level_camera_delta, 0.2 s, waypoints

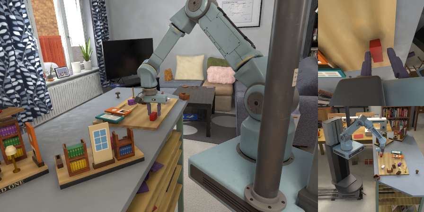R -53 347 946, -1 100 -2, 95 0 -31, 35. Camera 393, -1 32 95, 100 4 0

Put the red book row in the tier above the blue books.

R499512499
